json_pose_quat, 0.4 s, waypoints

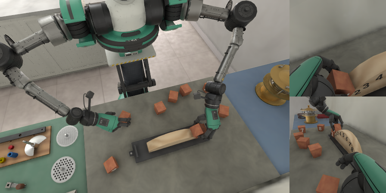R 357 -141 92, -36 44 -82, 69 72 9, 77, tips 15 1 124, 24 93 126, 6 93 125, -10 40 66, -21 39 60. L 531 206 86, 8 -37 -93, -100 -2 -8, 44, tips 15 -14 124, 23 -73 125, 6 -73 125, -10 -43 56, -22 -42 51. Base. Camera 651 -95 759, -49 13 -86, 28 96 -1
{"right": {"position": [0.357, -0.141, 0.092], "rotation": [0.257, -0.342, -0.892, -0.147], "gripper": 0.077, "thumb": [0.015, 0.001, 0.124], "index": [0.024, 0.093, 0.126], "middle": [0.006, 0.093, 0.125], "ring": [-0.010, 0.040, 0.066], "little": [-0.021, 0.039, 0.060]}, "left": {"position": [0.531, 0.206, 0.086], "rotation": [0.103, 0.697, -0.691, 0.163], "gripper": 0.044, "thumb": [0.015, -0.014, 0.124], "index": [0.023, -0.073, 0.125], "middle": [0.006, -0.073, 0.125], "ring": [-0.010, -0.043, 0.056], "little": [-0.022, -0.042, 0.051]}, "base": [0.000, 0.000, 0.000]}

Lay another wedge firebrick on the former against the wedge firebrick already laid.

{"right": {"position": [0.346, -0.133, 0.042], "gripper": 0.049, "thumb": [0.015, 0.016, 0.124], "index": [0.024, 0.079, 0.126], "middle": [0.006, 0.077, 0.125]}, "left": {"position": [0.529, 0.203, 0.084], "rotation": [0.103, 0.696, -0.692, 0.162], "gripper": 0.046, "thumb": [0.015, -0.013, 0.124], "index": [0.023, -0.074, 0.125], "middle": [0.006, -0.074, 0.125], "ring": [-0.010, -0.042, 0.056], "little": [-0.021, -0.041, 0.051]}}
